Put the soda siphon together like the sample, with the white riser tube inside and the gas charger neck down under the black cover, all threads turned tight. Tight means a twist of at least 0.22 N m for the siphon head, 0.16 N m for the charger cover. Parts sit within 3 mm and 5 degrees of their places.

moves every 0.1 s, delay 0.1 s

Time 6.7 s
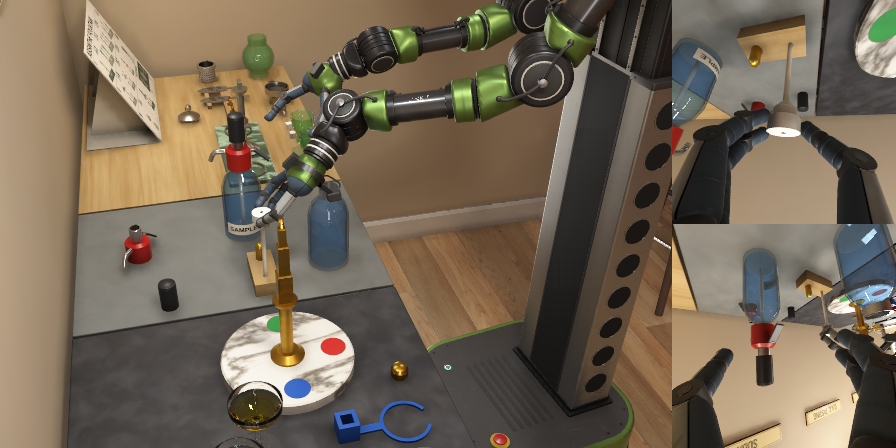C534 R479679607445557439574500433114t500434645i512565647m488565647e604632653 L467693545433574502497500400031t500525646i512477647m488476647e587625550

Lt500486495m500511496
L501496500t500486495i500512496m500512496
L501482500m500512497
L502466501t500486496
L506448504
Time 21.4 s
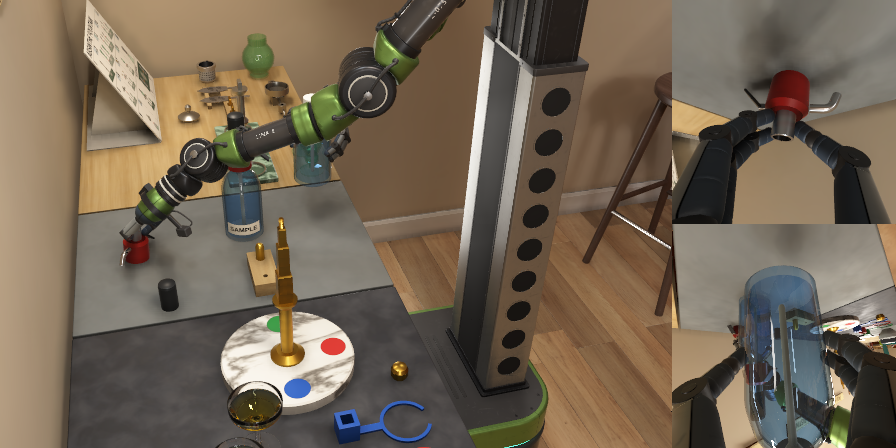C534 R487698618456558431584500446076t500454645i512548647m488547647e570640716 L399720570446577534447500415018t500518645i512482647m488484647e515637565

R436497532500511501500 L501477500
R429498532500512501500 L501457502t500479491m500519492
R425498532500513501500 L502442505499500501500
R422500526500513501500 L503430507t500478490i500516494m500520491
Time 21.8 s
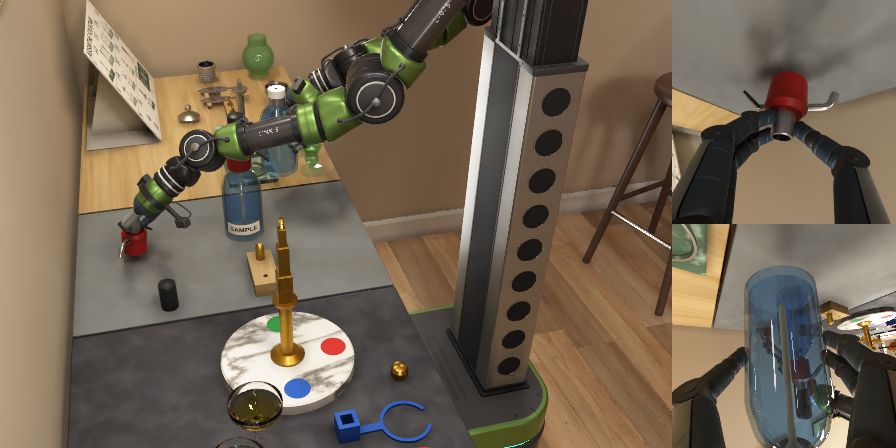C534 R466698628449558437578500437076t500454645i512548647m488547647e582643697 L399713569445577533448500415015t500517645i512484646m488484647e519640565

R420503517500513501500 L504423509499500502500
R420510502500512500500 L504420510t500477489i500517493m500521490
R422515486500511500500 L504420512499499501500
R428519469500509500500 L505421517499499501500t500476488i500518492m500522490
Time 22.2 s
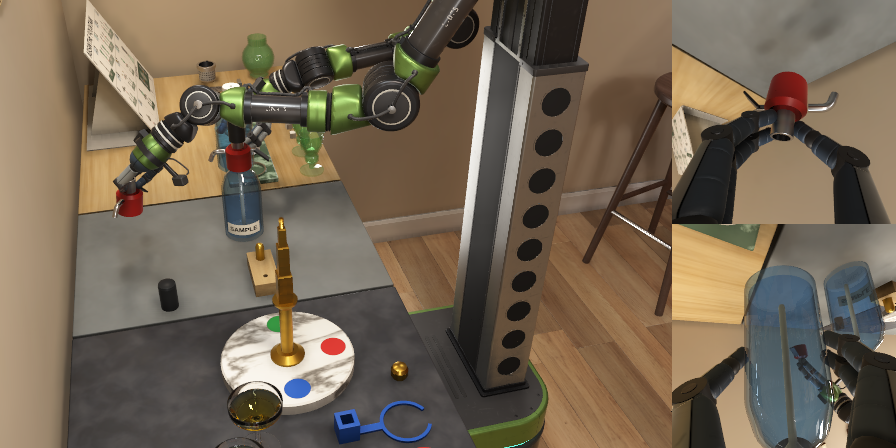C534 R438701632440557444567500426076t500454645i512548647m488547647e563653679 L400686573444577532448498414015t500517644i512484646m488484647e526644566

R435522456500507500500 L507425525498500501500
R441523447500506500500 L511436539498501502500
R447523445501505500500 L515451553499502501500
R457519451 L518469564501505500500t500475488i500519492m500523489
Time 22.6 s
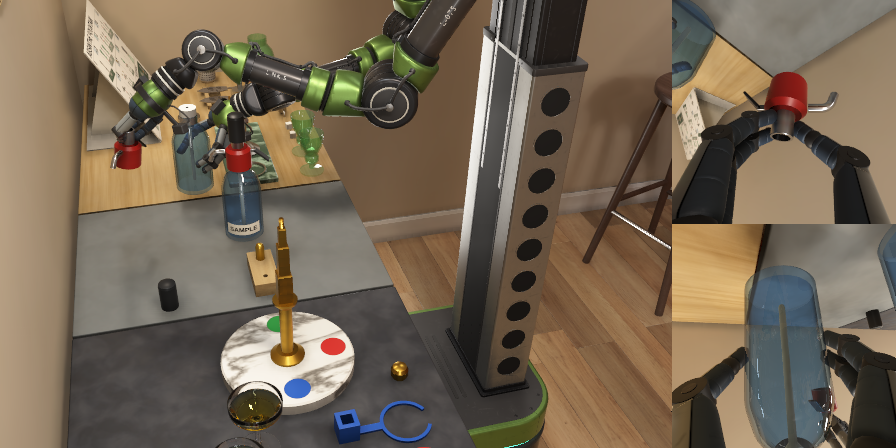C534 R419708621436557448563499422076t500454645i512548647m488547647e545655673 L401667581443577530448496415015t500517644i512484646m488484647e526644569

R469514461500502501500 L518484568502509499500
R482508476 L516493561503511498500
R492503487500501500500 L513497548503511498500
R498500495 L509498530
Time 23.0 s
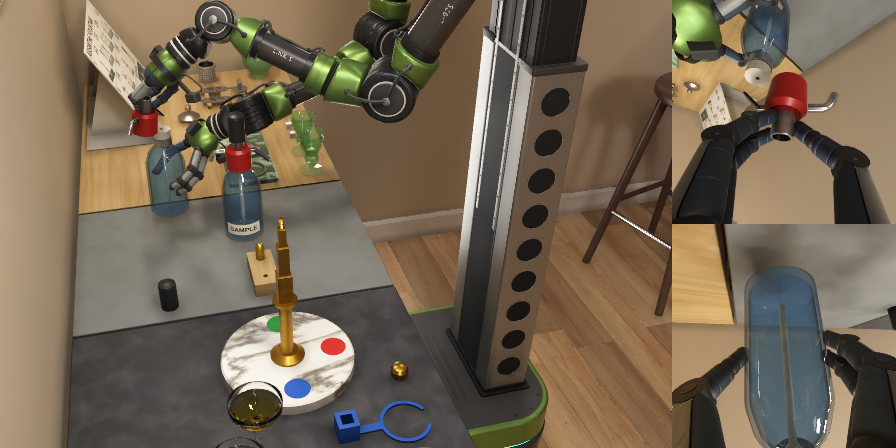C534 R408713609435557450561500420076t500454645i512548647m488547647e528653663 L406662601447577536441498419015t500517644i512484646m488484647e527644575

L505498515502504499500
L503499506
hold
hold
